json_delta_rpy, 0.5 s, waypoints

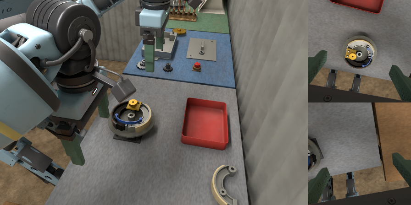R 395 -271 225, 0 -1 -100, 0 -100 1, 110. L 468 -26 273, 0 0 -100, 0 -100 0, 110. Base. Camera 567 -519 548, -15 74 -66, 98 21 1

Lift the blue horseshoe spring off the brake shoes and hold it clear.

{"right": {"position": {"x": 0.2, "y": -5.3, "z": -6.6}, "rotation": {"roll": 0.5, "pitch": -0.3, "yaw": -19.0}}, "left": {"position": {"x": -0.1, "y": -0.1, "z": 0.0}}}
